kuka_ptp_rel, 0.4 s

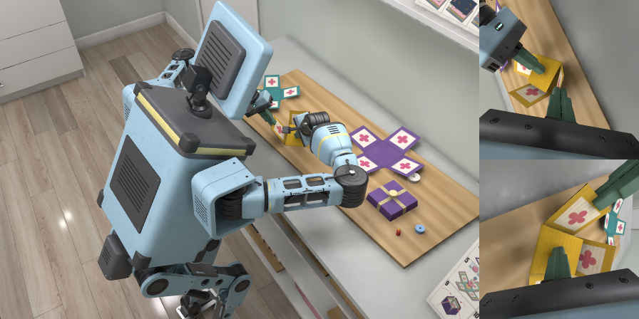R joints 117 30 -91 103 -89 48 -100, 518 26 48, 11 64 -76, 12 75 65, 0. L joints 112 49 -76 134 68 -73 131, 458 103 92, 40 -39 -83, -59 59 -56, 0. Torso joints 319. Base. Camera -311 -1058 1267, 34 63 -70, 84 -54 -8

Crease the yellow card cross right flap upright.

R: PTP_REL {A1 -0.83, A2 -0.82, A3 -0.29, A4 -1.26, A5 -0.44, A6 -0.50, A7 -0.57}
L: PTP_REL {A1 -0.12, A2 0.20, A3 0.04, A4 -0.06, A5 0.09, A6 0.29, A7 -0.35}
L: GRIP(0.0)
